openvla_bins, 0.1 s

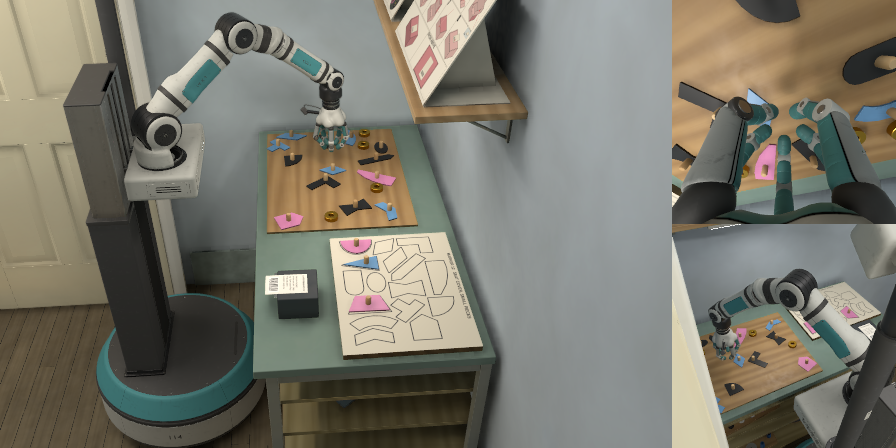R -16 -280 2477, 1 80 59, 95 -19 25, 33, tips 0 -25 147, 23 -8 147, 14 20 147, -14 20 147, -23 -7 147. Base. Camera 1353, -1 -80 -60

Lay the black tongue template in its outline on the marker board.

126 117 142 127 121 123 53 128 128 128 128 128 128 128 128 128 128 128 128 128 128 128 128 128 128
